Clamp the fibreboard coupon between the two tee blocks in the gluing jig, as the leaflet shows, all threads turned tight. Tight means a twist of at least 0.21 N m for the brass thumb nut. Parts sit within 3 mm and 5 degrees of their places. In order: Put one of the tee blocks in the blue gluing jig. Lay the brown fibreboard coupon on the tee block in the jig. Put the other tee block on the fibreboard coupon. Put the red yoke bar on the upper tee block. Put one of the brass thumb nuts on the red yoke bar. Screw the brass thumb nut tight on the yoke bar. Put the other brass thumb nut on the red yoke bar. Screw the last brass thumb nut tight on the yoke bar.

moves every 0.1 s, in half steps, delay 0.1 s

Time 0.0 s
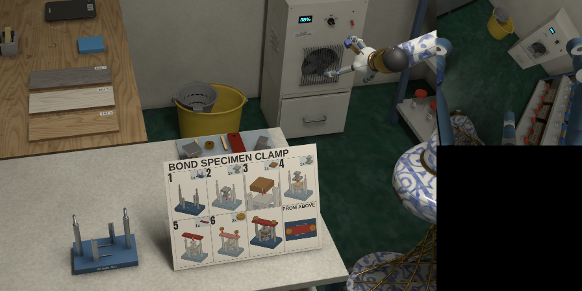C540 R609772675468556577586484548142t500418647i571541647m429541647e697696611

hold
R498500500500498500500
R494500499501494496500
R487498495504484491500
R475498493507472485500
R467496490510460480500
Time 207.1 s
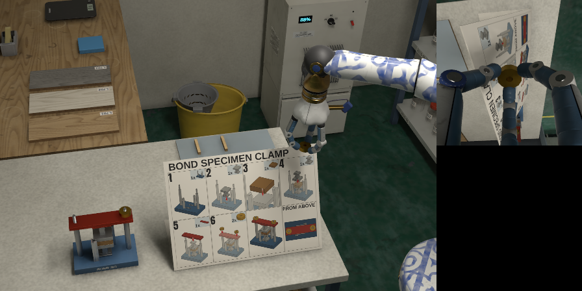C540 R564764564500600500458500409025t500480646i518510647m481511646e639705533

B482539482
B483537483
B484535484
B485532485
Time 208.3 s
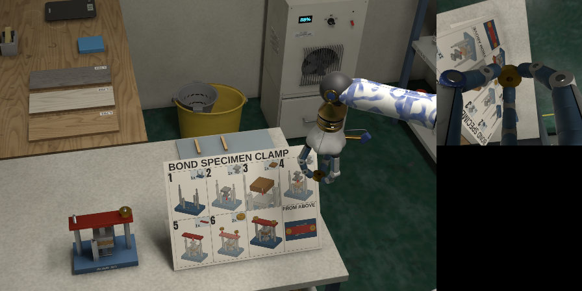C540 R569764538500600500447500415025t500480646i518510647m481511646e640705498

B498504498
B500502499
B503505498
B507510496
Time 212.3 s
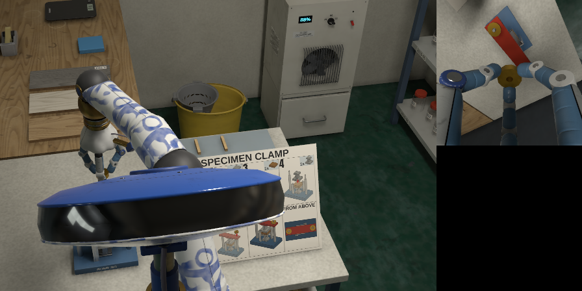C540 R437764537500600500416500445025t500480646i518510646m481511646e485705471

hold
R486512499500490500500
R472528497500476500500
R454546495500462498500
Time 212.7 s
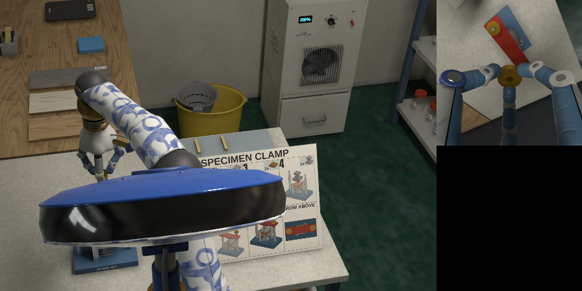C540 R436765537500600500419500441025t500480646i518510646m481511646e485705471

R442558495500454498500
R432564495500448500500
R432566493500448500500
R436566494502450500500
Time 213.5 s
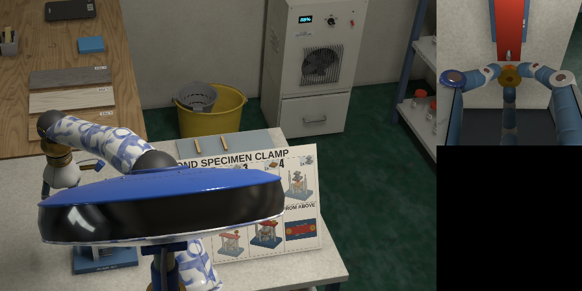C540 R413791535502600500469501405025t500480646i518510646m482511646e473715482

R500508498
R500500500t499508497i490496496m511494495
hold
hold
hold
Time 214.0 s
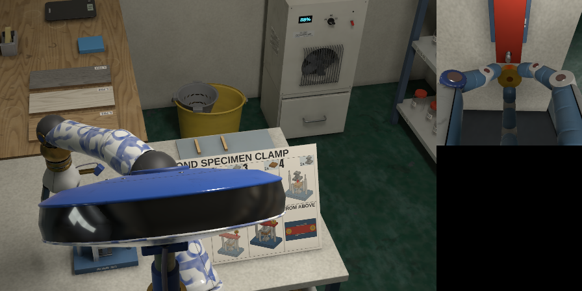C540 R413793535502600500469501405025t500480646i518510646m482511646e473716483

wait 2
R510502502
R515504505
R517504507500500502500
R513504507
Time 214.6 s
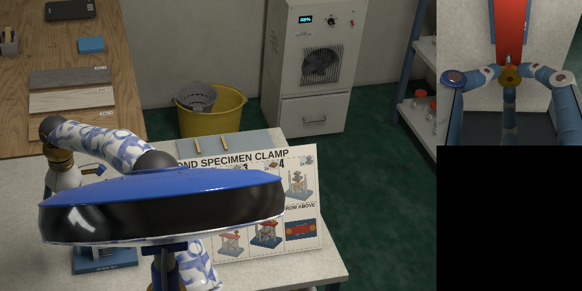C540 R415793535502600500469501405025t500480646i518510647m482511646e474715483

hold
hold
hold
hold
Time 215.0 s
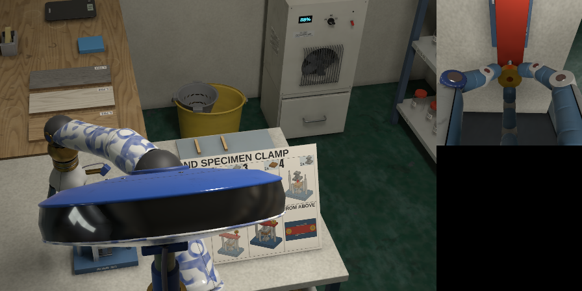C540 R416794536501600500469500405025t500480646i518510647m482511646e475715483

hold
R500502498
R502504498500500498500
R502506500
R500508500
R500512500
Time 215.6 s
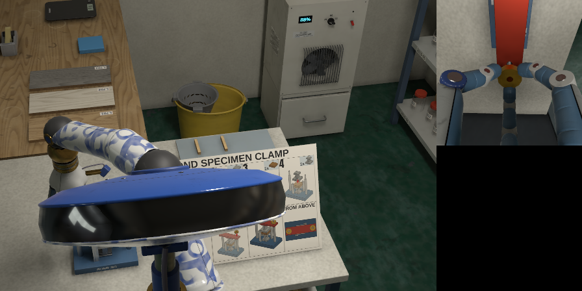C540 R416795536502600500469501405025t500480646i518510647m482511646e474715483

R500512500
R500498500
hold
hold
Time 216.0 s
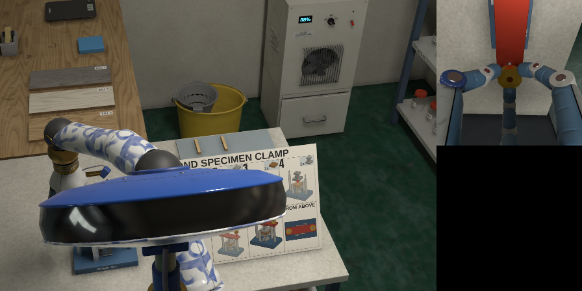C540 R416796536502600500469501405025t500480646i518510647m482511646e474715483

hold
Ri489497496m510494496
hold
R500498500
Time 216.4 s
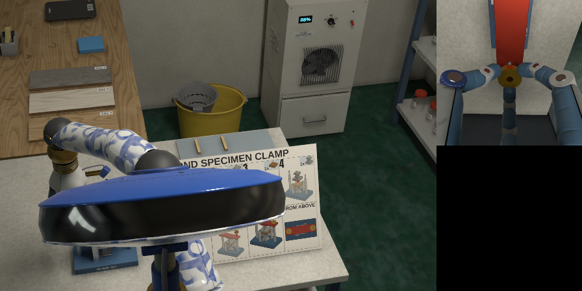C540 R416796536502600500469501405025t500480646i518510647m481511646e474715483

R498488502m511493495
R494482501
R484486497498500502500
R477494493
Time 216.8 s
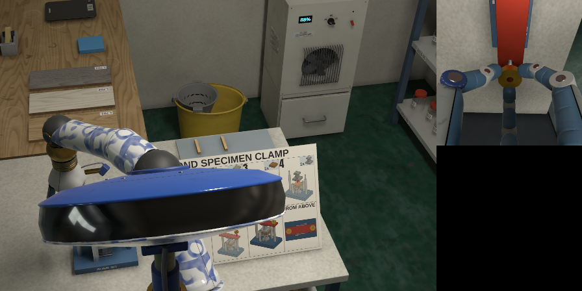C540 R416794536502600500469501405025t500481646i517511647m481511646e474715483

R482498497
hold
hold
R502500500
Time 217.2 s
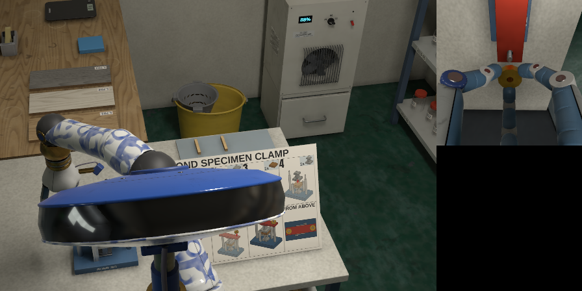C540 R412793535501600499469499405025t500481646i517511647m481511646e472716484

R510500502t499507497i490495496m512494495
R520502504
R520506504500500502500
R516508503
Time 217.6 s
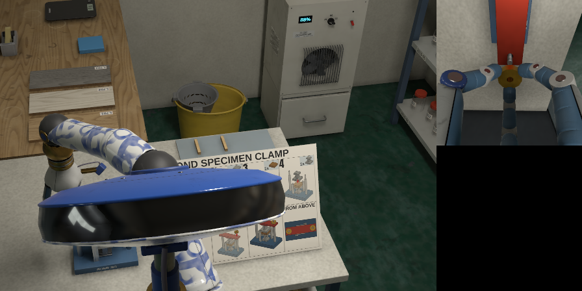C540 R414793536501600499469500405025t500481646i518511647m481511646e474716483

hold
hold
R500500498
hold
hold
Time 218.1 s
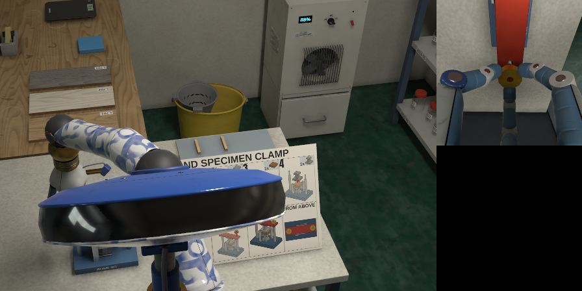C540 R416794536500600499469499405025t500481646i518511647m481511646e475715483

R500502500498500500500
R500504500
R500508500
R500510500
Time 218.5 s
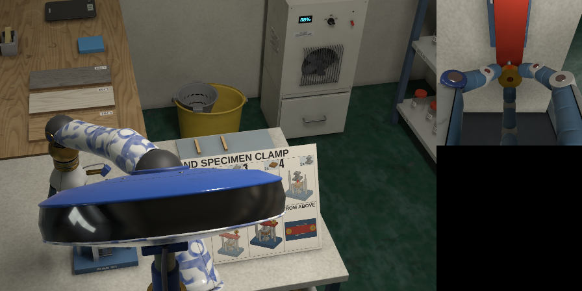C540 R416795536501600498469498405025t500481646i518511647m481511646e475715484

R500512500
R500512500
R500510500
R500510500
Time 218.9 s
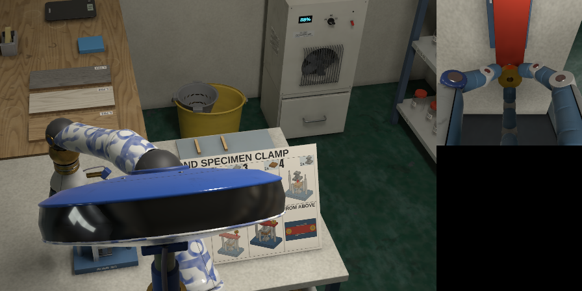C540 R416798536501600498469498405025t500481646i518511647m481511646e474716484

R500510500
R502510500t499506497i490495495m513494494
R502510500
R500512500t499506497m512495495
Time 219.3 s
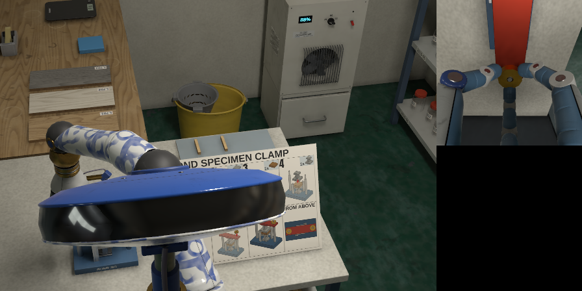C540 R416800536501600498469498405025t500481646i518511647m481512646e474716485

R500498500
R502498500
hold
hold
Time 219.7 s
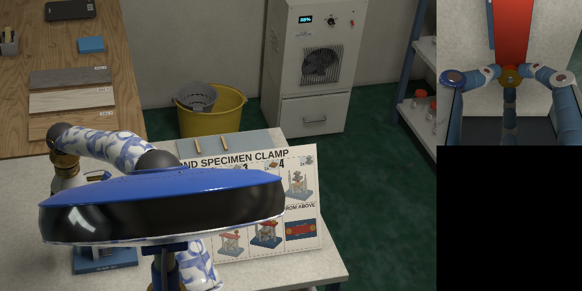C540 R416800536501600498469498405025t500480645i518510646m481512646e474717485

hold
hold
R502498500500508500500
R502498498500548500500
R502500498498590500500
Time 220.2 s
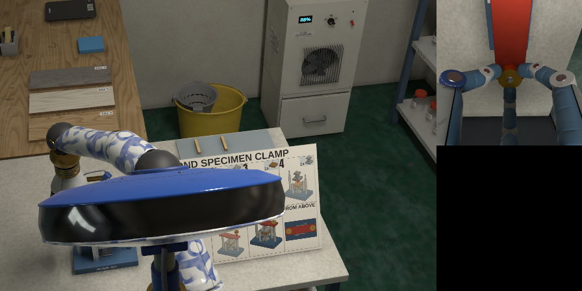C540 R416800536500600498464498407025t500480645i518510646m482512646e474716485

R502500498498612500500
R502498498498618500500t499506498m511493495
R502498498498618500500
R502498498498618502500t499506498i489497496m511492495
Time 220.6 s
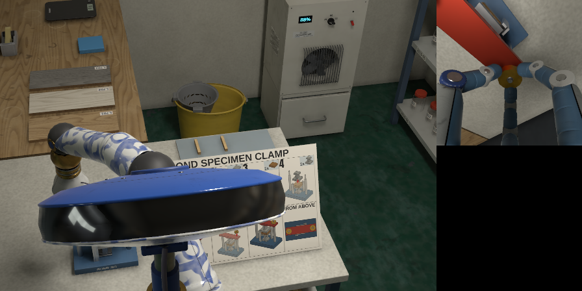C540 R416800535499600498408498461025t500481645i518510646m482513646e472715482

R502498498500618502500t499505498
R500498498500618500500t499505498i489497496
R500498498498616500500t499505498
R500498500498616502500t499505498m511491494
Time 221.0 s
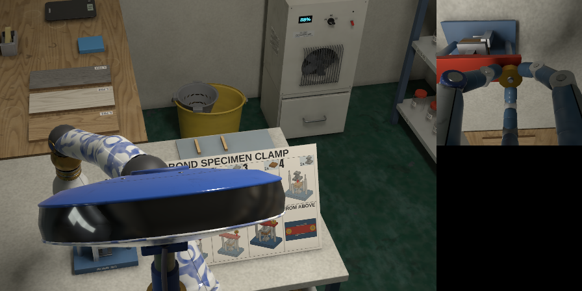C540 R416800535498600500410499544025t500481645i519510647m482513646e469713477

R500500500498618502500
R500500500500618502500
R500498500500618502500i488498495
R500498500498618502500
